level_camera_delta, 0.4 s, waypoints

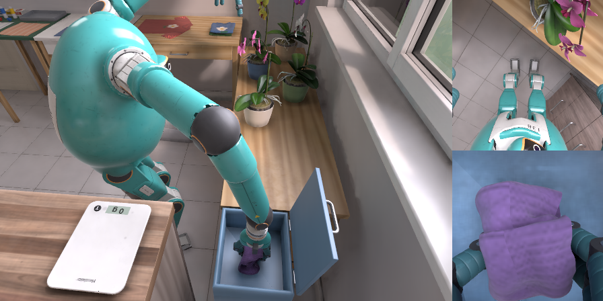R 74 841 400, -2 100 3, 99 2 -10, 29, tips 0 -28 146, 12 18 147, -12 18 147. L 7 285 1045, 0 100 0, 49 0 -87, 126, tips 0 75 145, 12 -74 147, -12 -74 147. Base. Camera 1505, -1 69 73, 100 1 0

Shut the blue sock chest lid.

R500502501500500500573t500468500i500541499m500541499 B500500500
